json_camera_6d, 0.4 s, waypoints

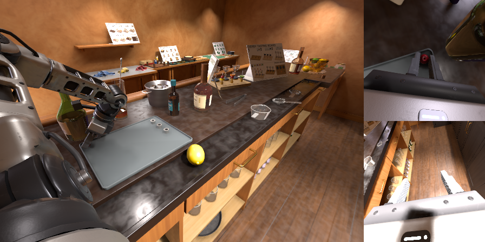R 519 86 125, 55 14 83, 76 32 -56, 76. L -343 77 584, -60 75 28, -21 -48 85, 21. Base. Head 48 30. Camera 383, 0 -87 -50
{"right": {"position": [0.519, 0.086, 0.125], "rotation": [0.342, -0.937, -0.072, 0.765, 0.322, -0.558], "gripper": 0.076}, "left": {"position": [-0.343, 0.077, 0.584], "rotation": [-0.770, -0.452, -0.450, -0.212, -0.484, 0.849], "gripper": 0.021}, "base": [0.000, 0.000, 0.000], "head": [0.837, 0.523]}

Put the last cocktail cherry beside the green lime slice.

{"right": {"position": [0.519, 0.086, 0.125], "rotation": [0.342, -0.937, -0.072, 0.765, 0.322, -0.558], "gripper": 0.076}, "left": {"position": [-0.342, 0.065, 0.577], "rotation": [-0.772, -0.456, -0.444, -0.203, -0.485, 0.851], "gripper": 0.020}, "base": [0.000, 0.000, 0.000], "head": [0.834, 0.523]}
